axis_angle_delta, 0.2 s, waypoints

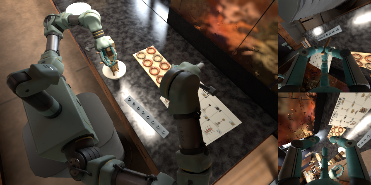R 520 -165 1428, 68 37 -64, -73 23 -64, 33, tips 0 -25 146, 21 12 147, -21 13 147. L 349 203 1215, -1 -62 -78, -10 78 -62, 5, tips 0 9 145, 11 -6 145, -9 -6 146. Base. Camera 174 -362 1888, 27 42 -87, 84 -54 1

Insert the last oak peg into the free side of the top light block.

right position: 0.0 0.0 0.0; rotation: -0.68 0.41 -0.61 0.1; gripper: 3.3; thumb: 0.0 0.0 -0.1; index: 0.0 0.0 0.0; middle: -0.1 0.0 -0.1
left position: -0.6 7.2 0.9; rotation: -0.42 0.36 0.83 13.8; gripper: 0.0; thumb: 0.0 -0.7 -0.4; index: -1.3 0.6 -0.7; middle: 1.2 0.5 -0.7
base: 0.0 0.0 0.0
